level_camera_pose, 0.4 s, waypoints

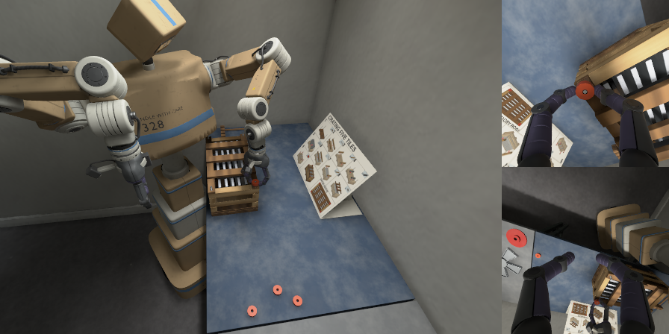R -266 472 394, 0 100 0, -43 0 90, 33, tips 0 -25 146, 0 24 146. L 30 647 623, 0 100 0, -94 0 34, 24, tips 0 20 146, 0 -20 147. Base. Camera 821, 1 68 74, 100 -2 0
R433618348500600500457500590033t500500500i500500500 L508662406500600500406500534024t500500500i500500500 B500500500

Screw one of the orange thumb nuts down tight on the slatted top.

Rt500500501 L508662406500600500408500538029t500503500i500496500
